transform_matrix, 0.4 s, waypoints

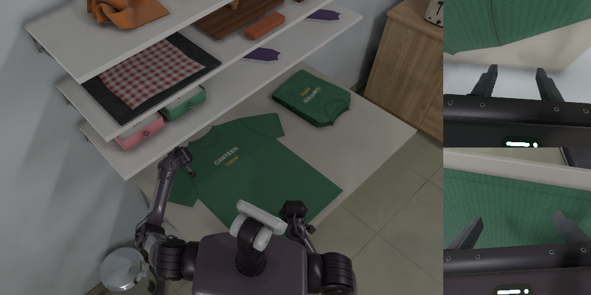R 405 -119 75, 24 4 -97, -84 50 -19, 110. L 643 409 96, 38 44 -81, -76 65 0, 60. Base. Camera -325 -29 1495, 60 13 -79, 13 -99 -6
right matrix: -0.482 -0.842 0.242 0.405 -0.862 0.505 0.040 -0.119 -0.156 -0.190 -0.969 0.075; gripper: 0.110
left matrix: -0.522 -0.762 0.382 0.643 -0.619 0.647 0.444 0.409 -0.586 -0.005 -0.810 0.096; gripper: 0.060
base: 0.000 0.000 0.000

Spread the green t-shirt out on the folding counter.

right matrix: -0.482 -0.842 0.242 0.405 -0.863 0.504 0.040 -0.118 -0.156 -0.190 -0.969 0.074
left matrix: -0.522 -0.762 0.383 0.643 -0.618 0.648 0.445 0.409 -0.587 -0.004 -0.810 0.095
base: 0.011 0.057 -0.154
